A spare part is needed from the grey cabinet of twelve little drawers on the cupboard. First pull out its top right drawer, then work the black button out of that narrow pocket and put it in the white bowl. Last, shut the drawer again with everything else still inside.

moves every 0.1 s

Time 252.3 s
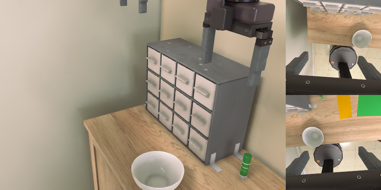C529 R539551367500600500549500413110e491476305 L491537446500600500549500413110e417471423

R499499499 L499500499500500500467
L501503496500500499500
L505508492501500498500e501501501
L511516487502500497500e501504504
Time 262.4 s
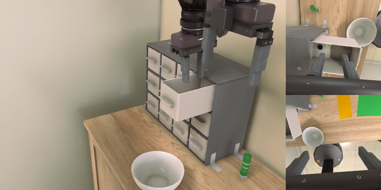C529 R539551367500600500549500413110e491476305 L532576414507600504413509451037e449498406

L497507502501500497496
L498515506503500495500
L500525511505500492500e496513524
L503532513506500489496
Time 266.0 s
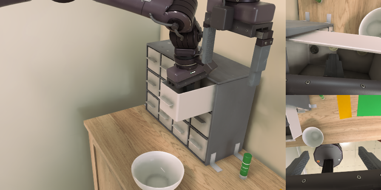C529 R539551367500600500549500413110e491476305 L533601423513599507414515452000e450513416

L492496496
L495492498500500501540
L496491497503500502540
L495493494507500504540
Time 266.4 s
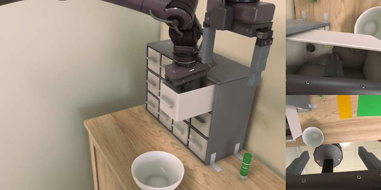C529 R539551367500600500549500413110e491476305 L531599422510599508413513452000e450511415

L494493492508500505540
L494493492508500504540
L496496495505500502531
L497498499
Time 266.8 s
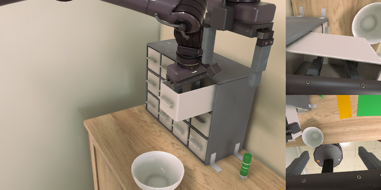C529 R539551366500600500549500413110e491476305 L530597419504598518412513453050e453511407

hold
hold
hold
hold
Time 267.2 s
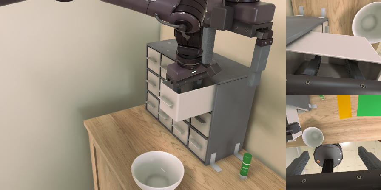C529 R539551367500600500549500413110e491476305 L530597419504598518412512453052e453511407

L497500499500499500496
hold
hold
L497499501500500500496
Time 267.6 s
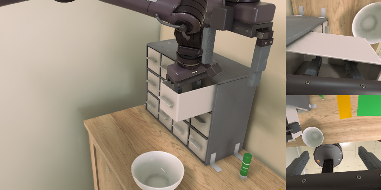C529 R539551367500600500549500413110e491476305 L530597419504598518413512453048e453511407

hold
L497499500500501500496
hold
L497499500500500500496
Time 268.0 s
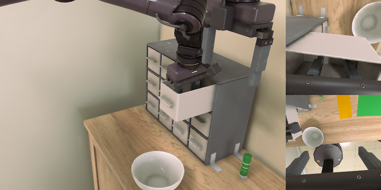C529 R539551367500600500549500413110e491476305 L530597419504598518412512453041e453511407

hold
L497500500500500500496
hold
L497500500500500500496
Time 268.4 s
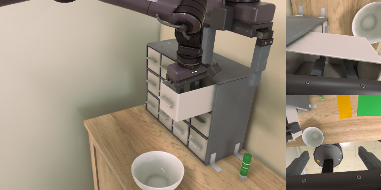C529 R539551367500600500549500413110e491476305 L530597419504598518412512453033e453511406

hold
L496499499500500500496
hold
L497499500500499500496
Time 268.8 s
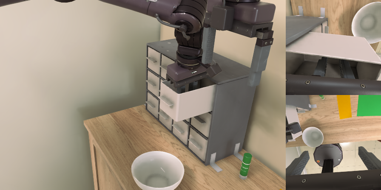C529 R539551367500600500549500413110e491476305 L530597419504598518412512453025e453511406

hold
L497500500500500499496
hold
L497499500500500500496
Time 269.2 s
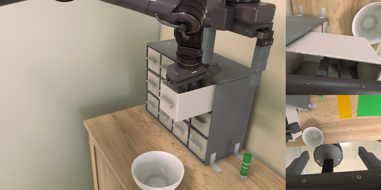C529 R539551367500600500549500413110e491476305 L530597419504598518413513453017e453511407

L497499500
L497499500500500500497
hold
L497499500500500500497
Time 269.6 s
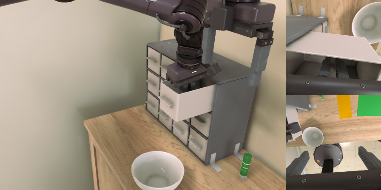C529 R539551367500600500549500413110e491476305 L530597419504598518413512453010e453511407

hold
L497500500500500500497
hold
hold
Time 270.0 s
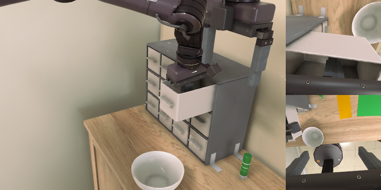C529 R539551367500600500549500413110e491476305 L530597419504598518413512453000e453511406

L499499501500500498500
L501499503500501496500
L505499507501501493500
L510499510502502489500
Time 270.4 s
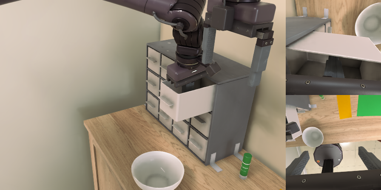C529 R539551366500600500549500413110e491476305 L532597420510598519413518454000e451510410

L513499512503502486500
L515499513503502484500
L517501512503502484500
L518503511503502486500
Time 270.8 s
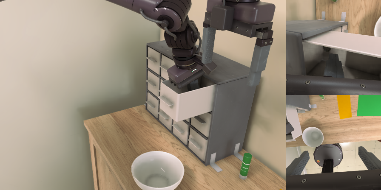C529 R539551367500600500549500413110e491476305 L539597426532592523418539458000e446509421

L514505508502502490500
L509505505501501494500
L504505502501500497500
L500506500
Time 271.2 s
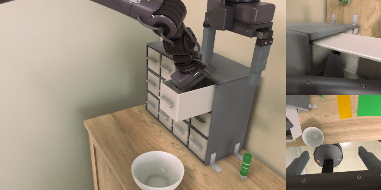C529 R539551367500600500549500413110e491476305 L544600429541588524422548460000e445511423

L498504500
L497503500500500500500
hold
hold
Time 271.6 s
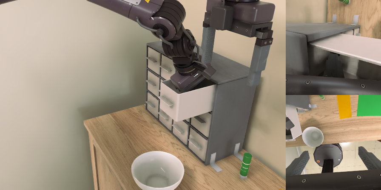C529 R539551366500600500549500413110e491476306 L544600429542587525422549460000e445512423

L495503499499500503500
L493503498498500505500
L490503497498499508500
L487503497498499511500
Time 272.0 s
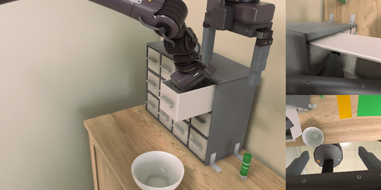C529 R539551367500600500549500413110e491476306 L543600429538589523420545459000e446512422

L485503497497498513500
L484503497497498513500
L483503495497498511500
L483503494497498509500e507512488
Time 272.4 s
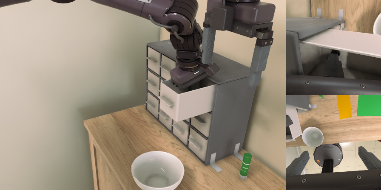C529 R539551366500600500549500413110e491476306 L537600427521596520415528455000e450513415

L482503494496499508500e506511490
L482503493495499508500
L484503493496499506500
L487502494497500505500
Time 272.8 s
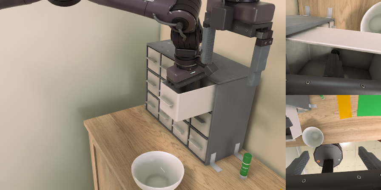C529 R539551367500600500549500413110e491476306 L532600424511598515414517453000e451515414

L490497496
L494493498500500502540
L496492496501499502540
L495493491502499502540
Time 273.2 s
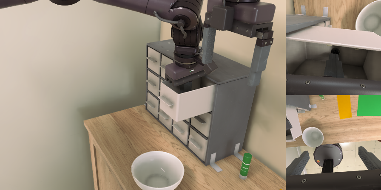C529 R539551367500600500549500413110e491476305 L530599423507599514413513452000e451514412

L495494489503500502540
L495495490504500502540
L496497494502500501539
hold
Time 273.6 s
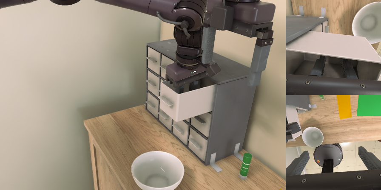C529 R539551366500600500549500413110e491476305 L530597419504598518413513453040e453513408

hold
hold
hold
hold
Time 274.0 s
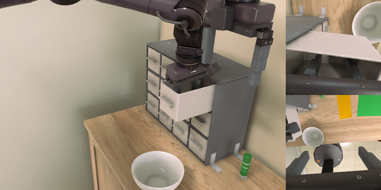C529 R539551367500600500549500413110e491476305 L529597419504598518413512453050e453513408

L496501499498500501500
L496502500495500501500
L496505500492500502500
L495506501490499503500
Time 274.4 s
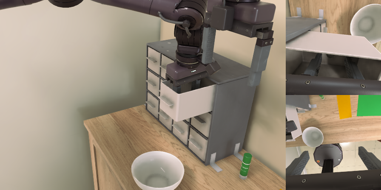C529 R539551366500600500549500413110e491476305 L529598419503599513413509452050e453515408

L495506500490499502500
L495505499493500501500e502509495
L495506499e501504498
L495507500499500500500
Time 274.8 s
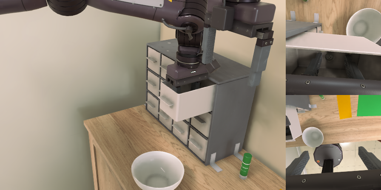C529 R539551367500600500549500413110e491476305 L529601419500600501413500451050e454518406

L495505500
hold
hold
L496501500500500500496
hold
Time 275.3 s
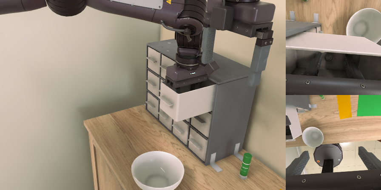C529 R539551367500600500549500413110e491476306 L529602420500600500413500451050e454519406

hold
hold
L496501499500500500496
hold
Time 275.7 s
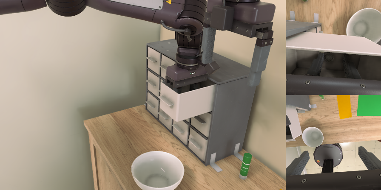C529 R539551367500600500549500413110e491476306 L529602420500600500413500451042e454519406

L496501499500500500496
hold
L495501499500500500496
hold
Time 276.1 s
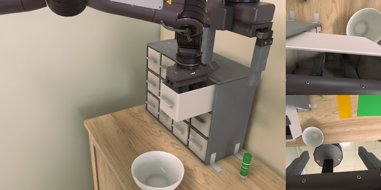C529 R539551367500600500549500413110e491476306 L529602420500600500413500451035e454519406

L496501499500500500496
hold
L496501499500500500496
hold
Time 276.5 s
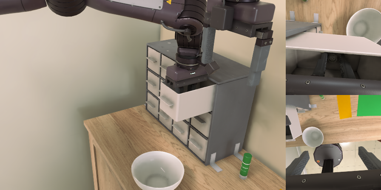C529 R539551367500600500549500413110e491476305 L529602420500600500413500451027e454519406

L496501499500500500496
hold
L496501499500500500496
hold
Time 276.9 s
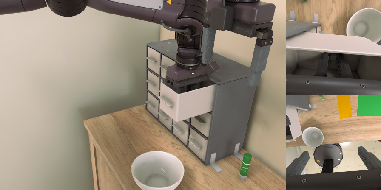C529 R539551367500600500549500413110e491476305 L529602420500600500413500451021e454519406

L495501499500500500496
hold
L495501500500500500496
hold
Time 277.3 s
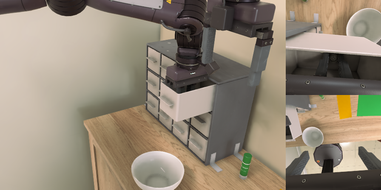C529 R539551367500600500549500413110e491476305 L529602419500600500413500451020e454518406

hold
L496494500
L496484499500500499500
L496469498502499497500
L494457497503499495500
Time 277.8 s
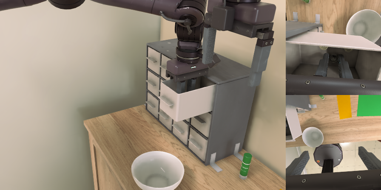C529 R539551367500600500549500413110e491476305 L529595419502600501413502451020e452513409

L492450495504500492500
L489451492505500490500e476461526
L484465485506500490500e474465522
L478481477505501491500e476477521
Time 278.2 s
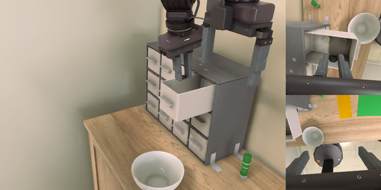C529 R539551367500600500549500413110e491476305 L526577417514599508414516451020e441496422

L474491470505501490500e479487520
L471498465506500489500e483492516
L469508464506500489500e490497510
L472522467505500491500e500505504
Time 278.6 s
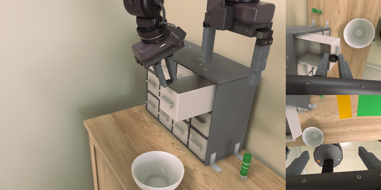C529 R539551367500600500549500413110e491476306 L514575401532593518419536454020e432491429

L479535474503500494500e509513499
L486545482
L492551490501500499500
L496553494
